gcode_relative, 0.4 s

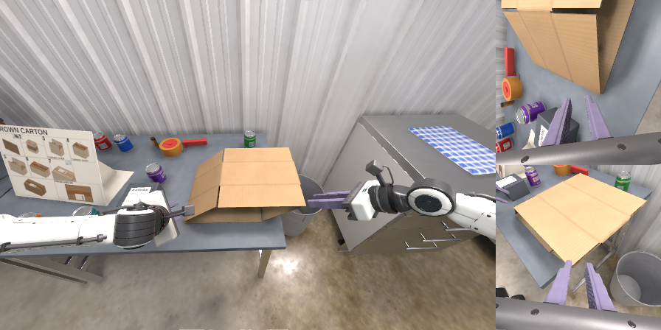R 442 -218 901, 42 55 -72, 66 -73 -18, 26. L 436 245 853, 58 13 -80, -71 -39 -58, 26. Base. Head 0 46. Camera 150 0 1366, 70 0 -72, 0 -100 0

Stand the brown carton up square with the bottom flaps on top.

T1 G91 G1 X-22.3 Y14.0 Z-11.3 A10.6 B-0.1 C-11.7 S26.4
T2 G91 G1 X-22.0 Y-9.8 Z-0.1 A-0.9 B-6.8 C6.0 S26.4
